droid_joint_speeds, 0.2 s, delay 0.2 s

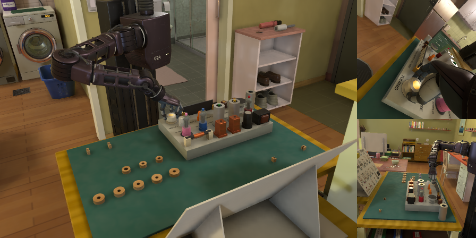R joints 95 83 -118 136 83 -37 -12, 330 -183 78, -2 3 -100, 47 88 1, 32, tips 13 16 104, 20 61 105, 5 61 105, -8 36 48, -18 35 43. Torso joints 630. Base. Camera 1036 -938 640, -58 65 -49, 76 65 -4

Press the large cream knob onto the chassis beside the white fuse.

[-0.01, -0.01, 0.00, -0.02, 0.00, 0.01, -0.01, 0.55, -0.003, -0.030, 0.001, 0.002, 0.024, -0.001, 0.000, 0.026, 0.002, 0.000, 0.000, 0.000, 0.000, 0.000, 0.000, 0.000, 0.000, 0.000, 0.00]
